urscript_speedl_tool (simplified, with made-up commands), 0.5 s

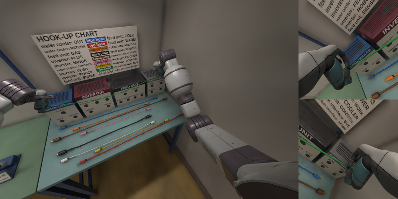R 92 479 790, 23 95 19, -44 -8 90, 3, tips 24 41 133, 28 72 135, 9 56 78. L -629 484 428, -31 95 -6, 44 8 -90, 1, tips 23 -42 132, 30 -72 136, 9 -56 78. Base. Camera 737, 0 69 72, 100 0 0

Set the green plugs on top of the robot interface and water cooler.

right: speedl(in_tool([-0.013, 0.229, 0.034, -0.01, 0.00, -0.01]), a=5)
right: rq_move(255)
right: set_thumb([0.002, 0.019, -0.012])
right: set_index([0.004, -0.016, -0.012])
right: set_middle([0.000, 0.000, 0.000])
left: speedl(in_tool([0.032, -0.222, 0.020, 0.00, 0.00, 0.00]), a=5)
left: rq_move(255)
left: set_thumb([0.003, 0.000, 0.000])
left: set_index([0.002, 0.002, -0.001])
left: set_middle([0.000, 0.000, 0.000])
set_base([0.000, 0.000, 0.000])
